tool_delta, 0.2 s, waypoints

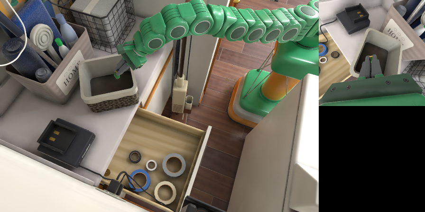R -179 720 521, -65 74 -16, -58 -36 73, 7. Camera 1104, -2 89 45, 100 3 0

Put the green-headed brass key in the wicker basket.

R487509512502497510497
